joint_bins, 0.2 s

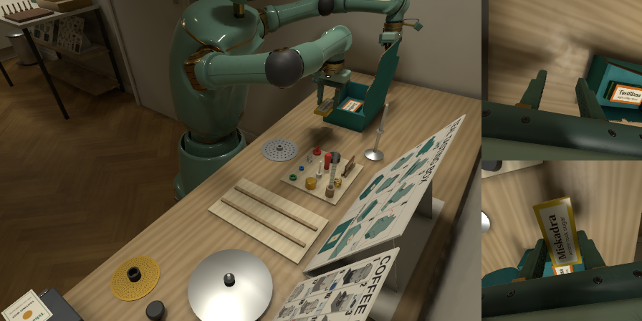R joints 129 25 -99 106 -107 102 -28, 518 -72 120, 0 -1 -100, -97 26 0, 45. L joints 122 41 -96 66 134 -101 41, 698 293 133, 12 -17 -98, -28 -95 14, 44. Torso joints 114. Base. Camera 625 -1056 666, -32 70 -63, 93 37 -6

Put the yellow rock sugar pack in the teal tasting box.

124 99 129 96 129 128 125 96 128 128 128 128 128 128 128 103 128 128 128 128
